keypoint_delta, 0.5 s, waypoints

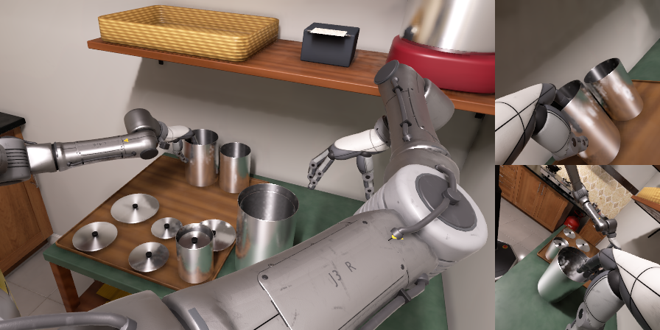R 223 434 620, 0 100 0, -93 0 38, 104, tips 9 -10 133, 25 113 135, 6 113 135, -11 113 132. L -166 609 1027, 19 96 22, -63 29 -72, 16, tips 16 -34 134, 25 -66 135, 6 -66 135, -11 -67 132. Base. Camera 733, 3 52 85, 100 -5 0

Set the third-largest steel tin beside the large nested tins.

Rt500500500i500500500m500500500r500500500 L500504500502498504496501496t501496501i500505501m501503501r500504500 B500500500
